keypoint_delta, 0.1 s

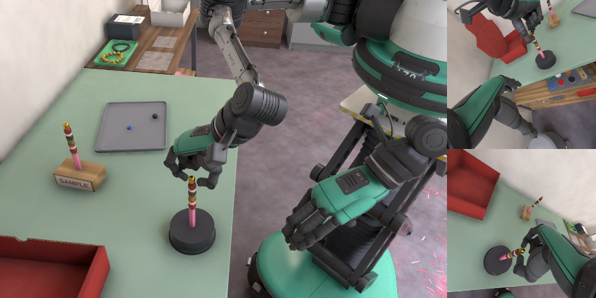R -35 463 456, 1 100 0, -90 0 43, 9, tips 17 29 106, 18 63 108, 6 44 64, -10 42 57, -22 41 52. L 187 471 371, -1 100 0, 97 1 23, 96, tips 15 12 123, 21 -106 124, 4 -106 125, -13 -107 122, -28 -104 102. Camera 617, 3 64 77, 100 -5 0

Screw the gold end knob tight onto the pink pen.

R500500500496501502504501497t500501499i499501500m500498507r500498507l500499504 L500500500
